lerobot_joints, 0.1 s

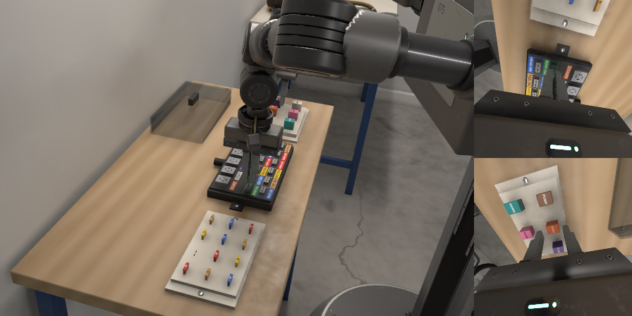R joints 108 41 -125 125 -64 -1 95, 429 -288 66, 0 0 -100, 96 -27 0, 38. L joints 101 10 -114 100 -66 7 73, 498 88 61, 0 0 -100, 96 -27 0, 4. Torso joints 712. Camera 551 938 639, -2 -85 -53, -100 -1 7
{"right_j1.pos": 108.2, "right_j2.pos": 40.9, "right_j3.pos": -124.6, "right_j4.pos": 124.7, "right_j5.pos": -63.8, "right_j6.pos": -0.9, "right_j7.pos": 95.1, "right_grip.pos": 35, "left_j1.pos": 100.9, "left_j2.pos": 10.2, "left_j3.pos": -114.4, "left_j4.pos": 100.0, "left_j5.pos": -66.1, "left_j6.pos": 6.8, "left_j7.pos": 73.3, "left_grip.pos": 4, "t1.pos": 711.7}

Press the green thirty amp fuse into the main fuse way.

{"right_j1.pos": 108.2, "right_j2.pos": 40.8, "right_j3.pos": -124.6, "right_j4.pos": 124.7, "right_j5.pos": -63.8, "right_j6.pos": -0.9, "right_j7.pos": 95.1, "right_grip.pos": 35, "left_j1.pos": 100.2, "left_j2.pos": 9.8, "left_j3.pos": -114.6, "left_j4.pos": 99.2, "left_j5.pos": -66.0, "left_j6.pos": 6.5, "left_j7.pos": 73.4, "left_grip.pos": 0, "t1.pos": 711.7}
